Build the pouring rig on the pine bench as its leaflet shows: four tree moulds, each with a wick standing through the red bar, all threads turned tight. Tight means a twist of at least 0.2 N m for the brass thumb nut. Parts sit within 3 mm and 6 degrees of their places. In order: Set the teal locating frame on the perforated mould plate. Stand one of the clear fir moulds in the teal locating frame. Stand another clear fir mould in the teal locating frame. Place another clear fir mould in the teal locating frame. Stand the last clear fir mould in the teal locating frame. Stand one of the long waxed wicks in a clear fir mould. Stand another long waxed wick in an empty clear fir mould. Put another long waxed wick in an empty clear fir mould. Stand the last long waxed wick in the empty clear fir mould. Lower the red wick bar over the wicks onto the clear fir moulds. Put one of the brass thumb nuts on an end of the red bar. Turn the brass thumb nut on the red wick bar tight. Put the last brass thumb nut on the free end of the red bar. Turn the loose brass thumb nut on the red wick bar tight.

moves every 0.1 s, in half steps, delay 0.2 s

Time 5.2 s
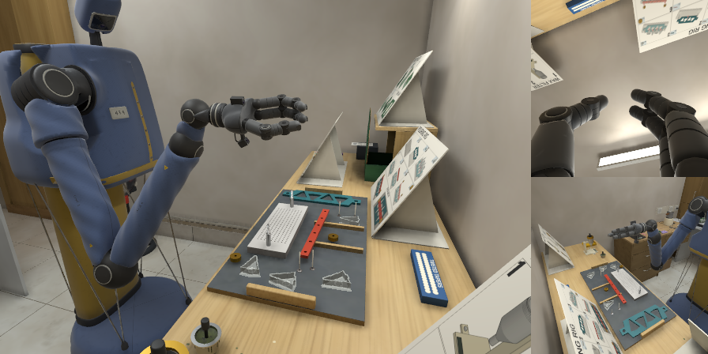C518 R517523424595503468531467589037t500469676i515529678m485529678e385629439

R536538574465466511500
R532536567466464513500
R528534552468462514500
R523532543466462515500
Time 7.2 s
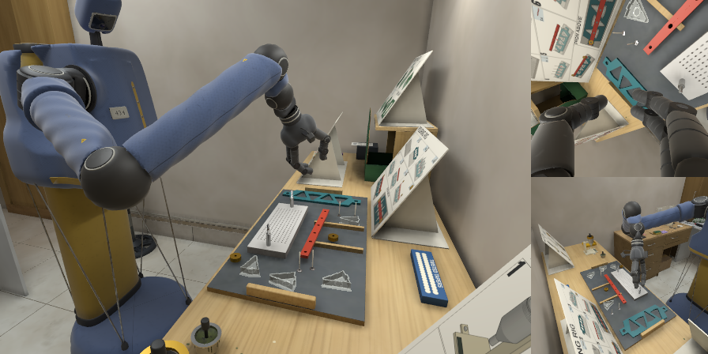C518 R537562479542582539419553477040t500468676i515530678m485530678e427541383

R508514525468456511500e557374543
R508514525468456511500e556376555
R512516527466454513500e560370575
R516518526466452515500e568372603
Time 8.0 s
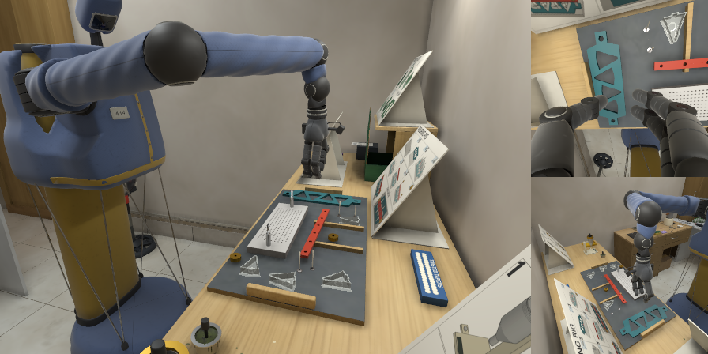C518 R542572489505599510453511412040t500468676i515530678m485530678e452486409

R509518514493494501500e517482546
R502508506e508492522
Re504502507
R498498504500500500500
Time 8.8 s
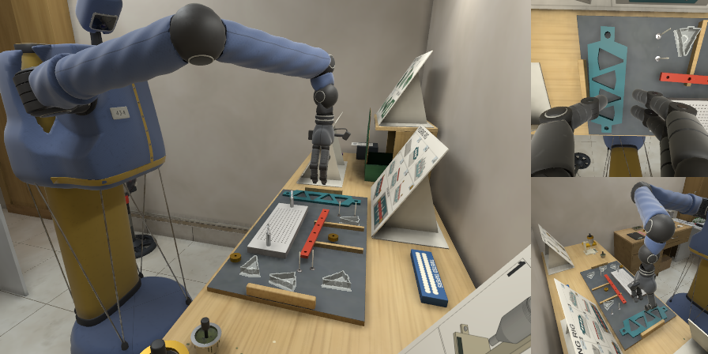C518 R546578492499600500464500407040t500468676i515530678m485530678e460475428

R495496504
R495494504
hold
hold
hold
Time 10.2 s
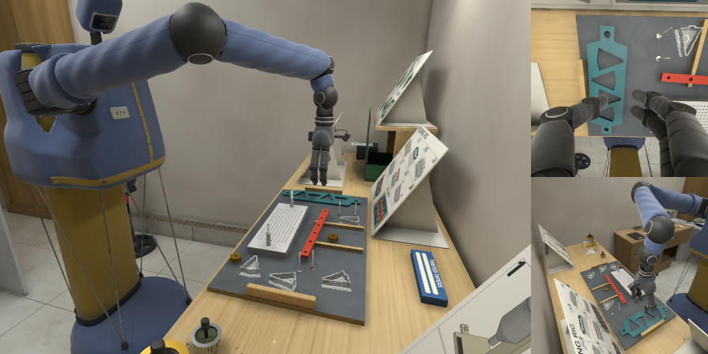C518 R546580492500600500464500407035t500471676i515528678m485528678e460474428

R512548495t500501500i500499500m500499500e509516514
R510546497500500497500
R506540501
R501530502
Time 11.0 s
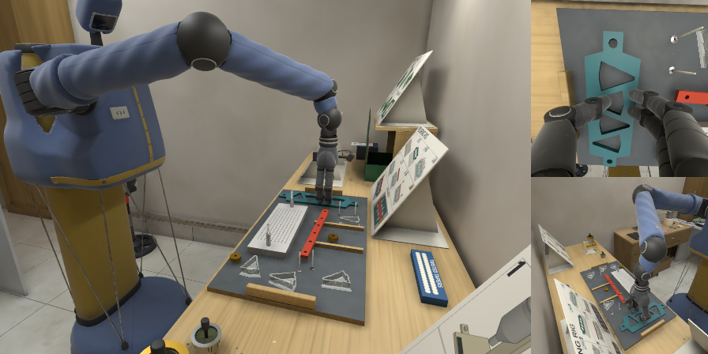C518 R550595490501600500464500407028t500474676i515524678m485524677e462478432

R498506501
R496486501t500498501
R493468498
R484466487498498501500t500499500
R476478478
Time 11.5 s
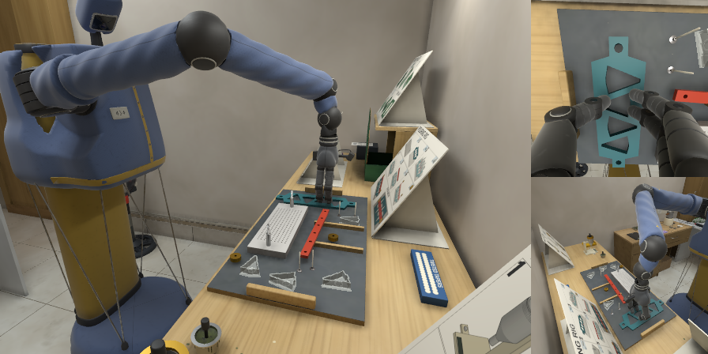C518 R550594490501600500464500407029t500473677i515525678m485525678e462477432

R482492484500498500500t500501500
hold
hold
hold
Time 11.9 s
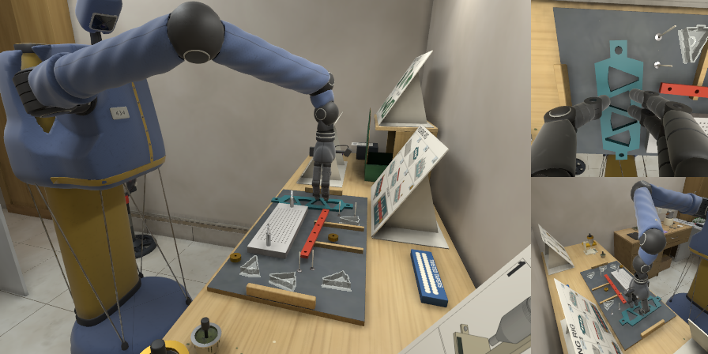C518 R546591486501600499466500406030t500473677i515525678m485525678e459474427

hold
R498496501
hold
hold
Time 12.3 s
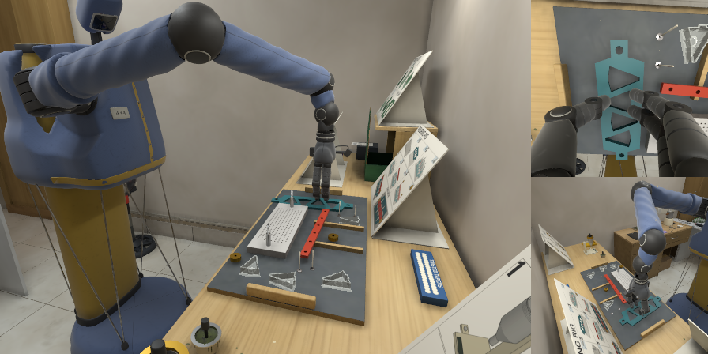C518 R547591486501600499466500406029t500474677i515525678m485525678e460474427

hold
R487490487500494500500
R476482471500490500500
R470486465500488500500
R474496472500490500500
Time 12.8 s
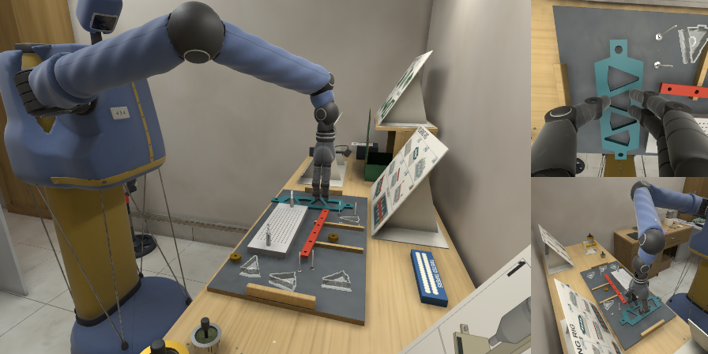C518 R546590485500600499467500405029t500474677i515525678m485525678e459473426

R487500485500494500500
hold
hold
hold
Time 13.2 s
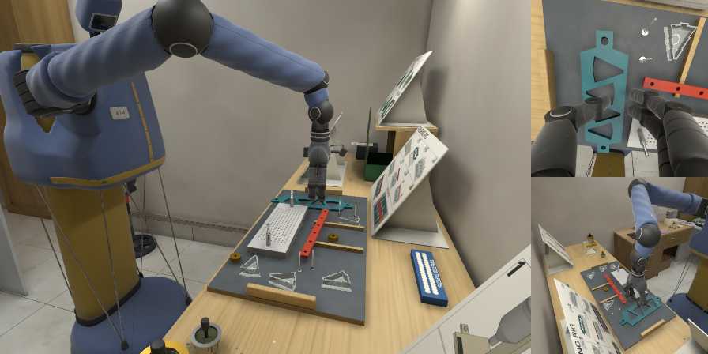C518 R541589479501600500474500403029t500474677i515525678m485525678e455471419

hold
hold
hold
hold
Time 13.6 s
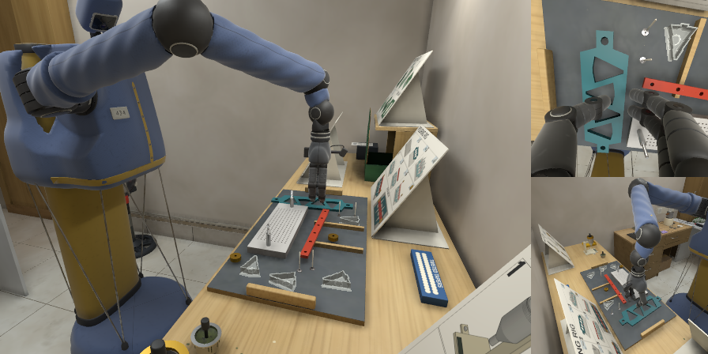C518 R541589479501600500474500403029t500474677i515525678m485525678e455471419

R497514503
R496532501
R497536500
R498528501
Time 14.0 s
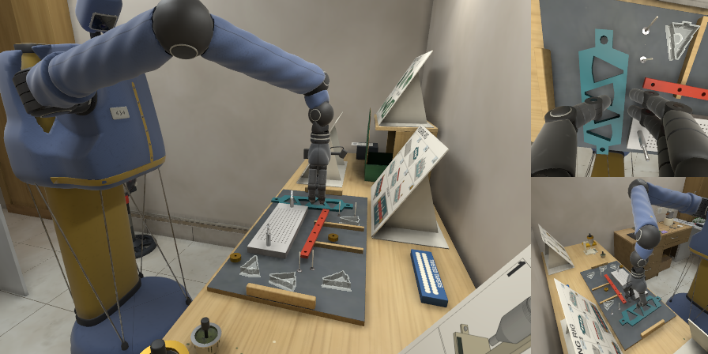C518 R541591479501600500474500403029t500474677i515525678m485525678e455472419

R498516504
hold
hold
hold
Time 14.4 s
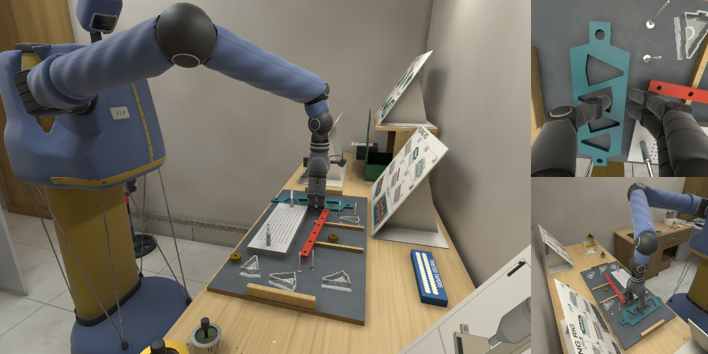C518 R541597479501600500474500403029t500474677i515525678m485525678e456476419

Rt500505500i500495500m500495500
Rt500506500i500494500
Rt500506500i500494500m500494500
Rt500506500i500494500m500494500
Rt500506500i500494500m500494500
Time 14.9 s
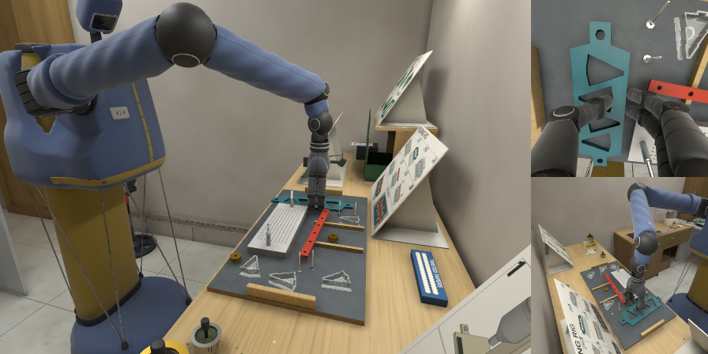C518 R541597479501600500474500403020t500478677i515521679m485521678e456476419

Rt500501499i500499499m500498499
Rt500504498i500497498m500497498
Rt500506497i500495498m500496498
R498498501
R498498494
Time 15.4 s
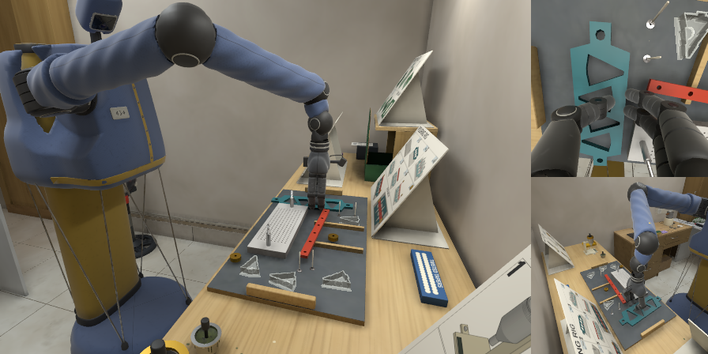C518 R541597479501600500474500403014t500482677i515518678m485518678e456476418

R494498487
R494500484
R494500487
R496500493498500501500t500502500m500498500
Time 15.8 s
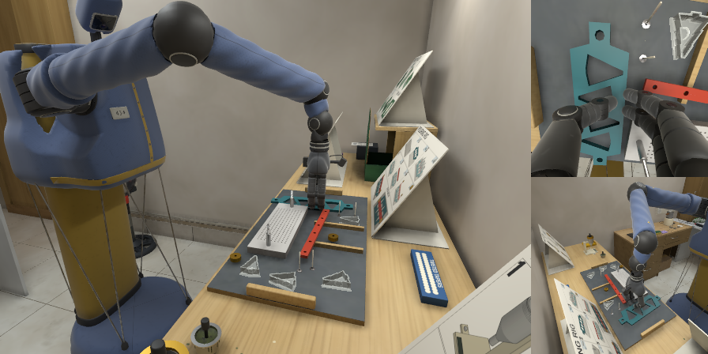C518 R540596477501600500474500403007t500485675i515515678m485515677e455476417

hold
hold
Rt500501500i500498500
R498502504t500501500m500499500
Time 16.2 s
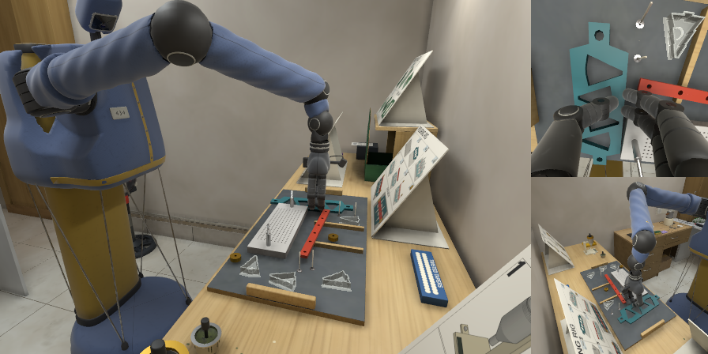C518 R540596475500600499474500403004t500487675i515514677m485514677e454476416

R501502517
R504502530t500502500i500498499
R505502535m500498499
R504502530
R503502519
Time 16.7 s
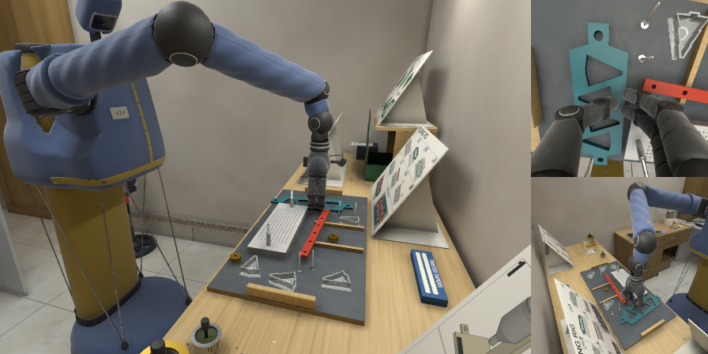C518 R541596478500600499474499403003t500488675i515513678m485514677e456476418

R499502508
Rm500499500
hold
hold
Rt500497500i500502500m500502500
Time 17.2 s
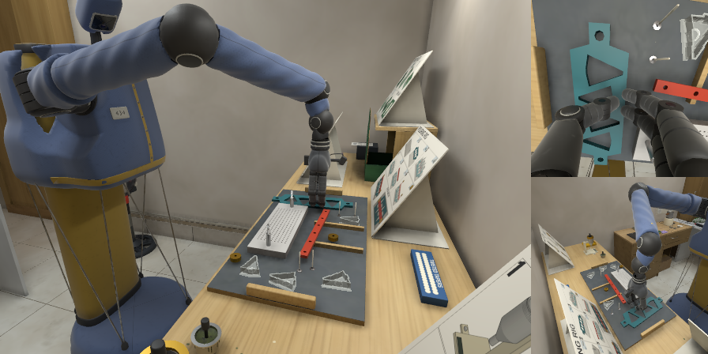C518 R542596481500600499474499403002t500488675i515513677m485513677e457476421

Rt500490501i500508501m500508501
Rt500486502i500511501m500511501
Rt500487501i500511501m500511501
Rt500493501
Ri500503500m500502500
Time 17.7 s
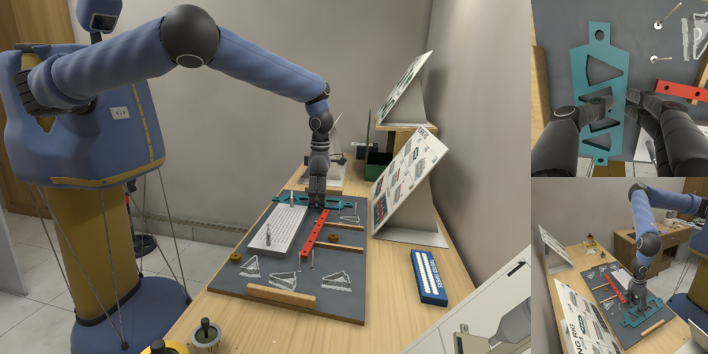C518 R542597482500600499474499403021t500478676i515521678m485521678e457476421

hold
R500496503
R500486503
R498474501
R498468501
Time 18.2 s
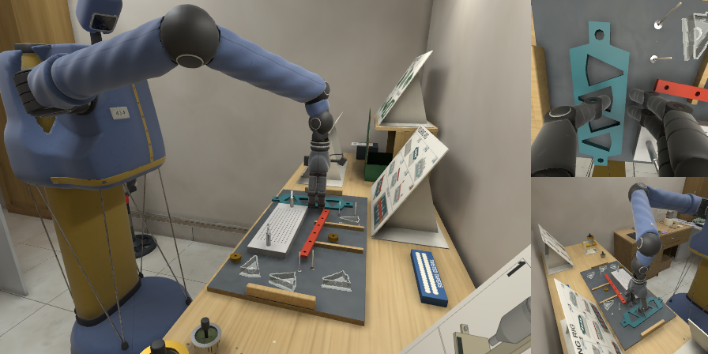C518 R542597482500600499474499403029t500473677i515525678m485525678e457476421

R497472503e499484506
R498482504
hold
hold
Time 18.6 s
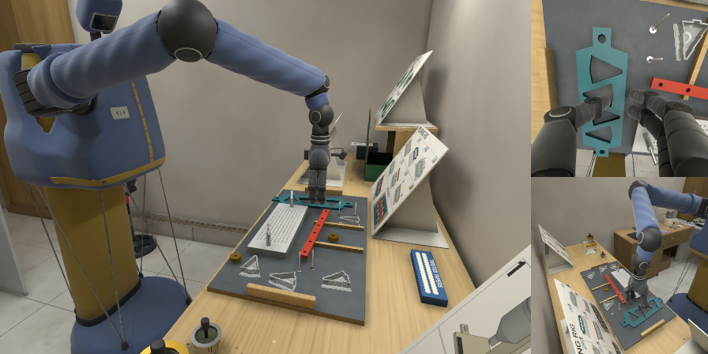C518 R541591481500600499474499403029t500473677i515525678m485525678e456473421

R498498501
R497496503t500496500i500504500m500504500
R495486512t500487500i500513500m500513500
R491476526t500480500i500520500m500521500
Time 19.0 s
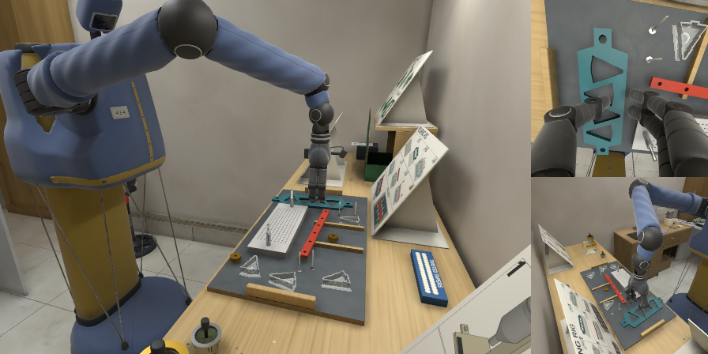C518 R541591482500600499474499403030t500473677i515525678m485525678e456472421

R485476541500498500500t500479500i500521500m500521500e504482520
R482484547e503470529
R485500536e505482525
R493512519m500503500e506504510
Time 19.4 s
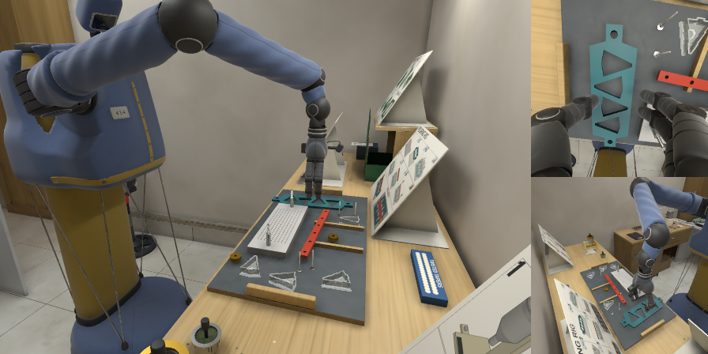C518 R539587488501600499475500403071t500452677i515546678m485546678e456469423

R497512505501500502500e504510502
Re502510499
hold
hold
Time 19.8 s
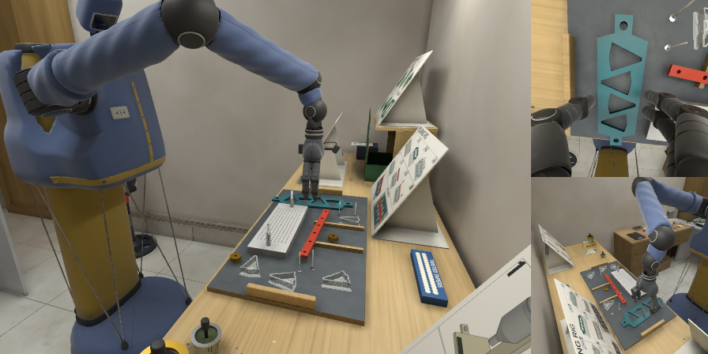C518 R538589491500600500475500403080t500448677i515550678m485550678e457467426

hold
hold
hold
R497516503
R497532503499500498500
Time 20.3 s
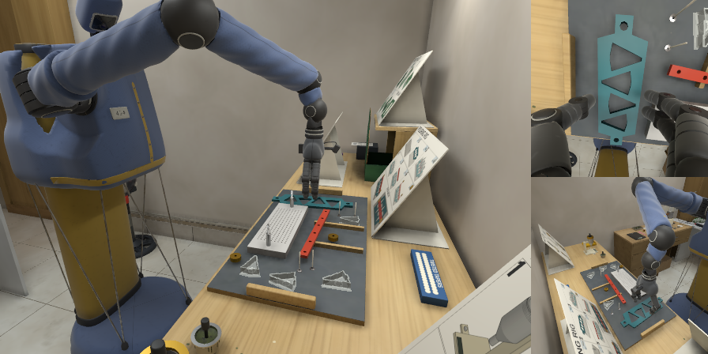C518 R538589491500600500475500403080t500448677i515550678m485550678e457467426

R500536503
R500528503
R498516501
R498502501
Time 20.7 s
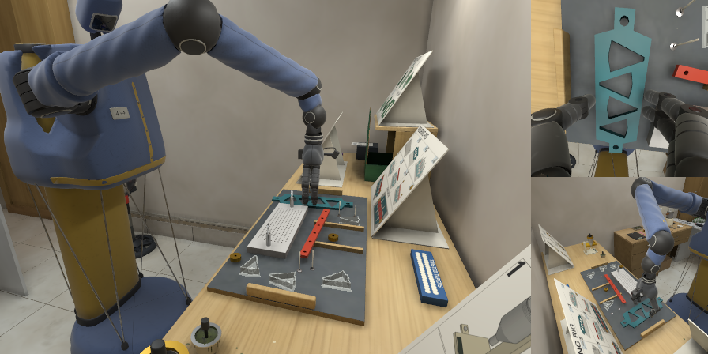C518 R538594491501600499475500403080t500448677i515550678m485550678e458470426

hold
hold
Rt500504499i500497500m500497500
Rt500506499i500496500m500496500
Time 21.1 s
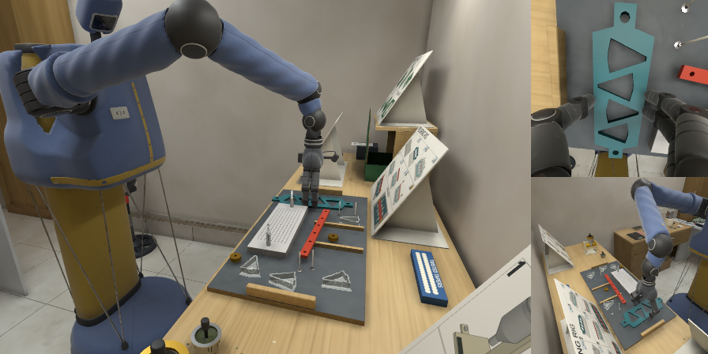C518 R538597491501600499475500403079t500449676i515550678m485550678e458472426

Ri500495500m500495500
Rt500505500i500495500m500495500
Rt500505500i500495500m500495500
Ri500495500m500495500
Rt500505500i500495500m500494500
Rt500506500i500494500m500494500
Rt500507499i500493499m500493499
R498498504t500507499i500492499m500492499
R498500504t500508499i500492499m500491499
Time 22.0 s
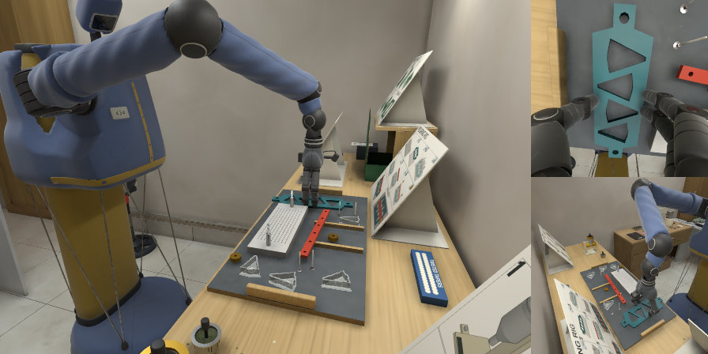C518 R538596491501600499475500403069t500455676i515546678m485546678e458471426

Rt500508500i500492500m500493500
Rt500509499m500492499
Ri500491499
Rt500510498m500491499
Rt500511498i500490499m500490499
R498498501t500512498
R498478501t500513497i500489498m500489498
R498456501
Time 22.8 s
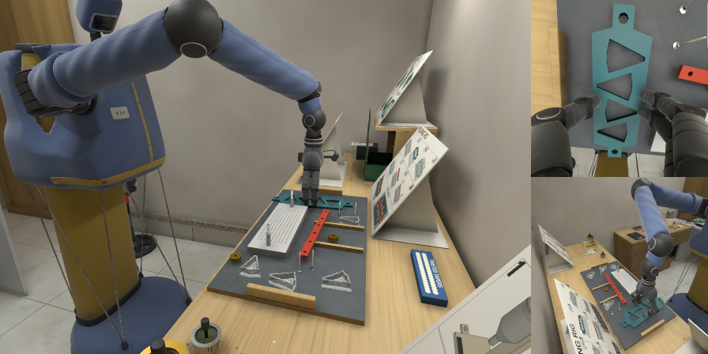C518 R538596491501600499475499403063t500457676i515543678m485543678e458471426

R498440504t500515497i500488498m500488498
R496434501500502500500
R491428489500512500500t500516497i500487498m500487498
R484428477500526500500t500517496i500486497m500486497e478462480
